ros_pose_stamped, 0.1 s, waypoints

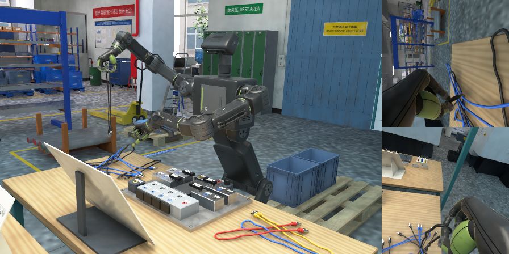R 422 -423 463, 12 32 -94, 93 -38 -1, 0, tips 18 36 106, 19 52 108, 6 45 63, -10 43 56, -22 41 51. L 362 -291 120, 58 -34 -74, 51 86 1, 0, tips 15 -36 125, 17 -53 126, 6 -45 63, -10 -43 56, -22 -42 51. Base. Camera 1358 1113 612, -69 -69 -23, -71 70 3
right_pose: {position: {x: 0.4224, y: -0.4234, z: 0.4635}, orientation: {x: -0.817, y: -0.549, z: -0.142, w: 0.100}}
right_gripper: {position: 0.0000}
right_thumb: {thumb_x: 0.0177, thumb_y: 0.0362, thumb_z: 0.1061}
right_index: {index_x: 0.0190, index_y: 0.0525, index_z: 0.1084}
right_middle: {middle_x: 0.0065, middle_y: 0.0447, middle_z: 0.0627}
right_ring: {ring_x: -0.0100, ring_y: 0.0433, ring_z: 0.0559}
right_little: {little_x: -0.0217, little_y: 0.0415, little_z: 0.0511}
left_pose: {position: {x: 0.3624, y: -0.2914, z: 0.1196}, orientation: {x: 0.245, y: 0.899, z: -0.092, w: 0.350}}
left_gripper: {position: 0.0000}
left_thumb: {thumb_x: 0.0149, thumb_y: -0.0363, thumb_z: 0.1255}
left_index: {index_x: 0.0166, index_y: -0.0531, index_z: 0.1261}
left_middle: {middle_x: 0.0063, middle_y: -0.0446, middle_z: 0.0630}
left_ring: {ring_x: -0.0100, ring_y: -0.0432, ring_z: 0.0558}
left_little: {little_x: -0.0219, little_y: -0.0419, little_z: 0.0508}
base: {forward: 0.0000, left: 0.0000, turn_left: 0.000}

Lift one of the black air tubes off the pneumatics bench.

right_pose: {position: {x: 0.4224, y: -0.4233, z: 0.4628}, orientation: {x: -0.815, y: -0.552, z: -0.143, w: 0.099}}
right_gripper: {position: 0.0008}
right_thumb: {thumb_x: 0.0181, thumb_y: 0.0426, thumb_z: 0.1029}
right_index: {index_x: 0.0205, index_y: 0.0457, index_z: 0.1040}
right_middle: {middle_x: 0.0065, middle_y: 0.0444, middle_z: 0.0633}
right_ring: {ring_x: -0.0100, ring_y: 0.0429, ring_z: 0.0557}
right_little: {little_x: -0.0211, little_y: 0.0405, little_z: 0.0519}
left_pose: {position: {x: 0.3451, y: -0.2946, z: 0.0867}, orientation: {x: 0.243, y: 0.900, z: -0.092, w: 0.351}}
left_gripper: {position: 0.0001}
left_thumb: {thumb_x: 0.0158, thumb_y: -0.0515, thumb_z: 0.1205}
left_index: {index_x: 0.0185, index_y: -0.0380, index_z: 0.1203}
left_middle: {middle_x: 0.0063, middle_y: -0.0447, middle_z: 0.0630}
left_ring: {ring_x: -0.0104, ring_y: -0.0428, ring_z: 0.0558}
left_little: {little_x: -0.0212, little_y: -0.0410, little_z: 0.0515}
base: {forward: -0.0007, left: 0.0006, turn_left: 0.000}
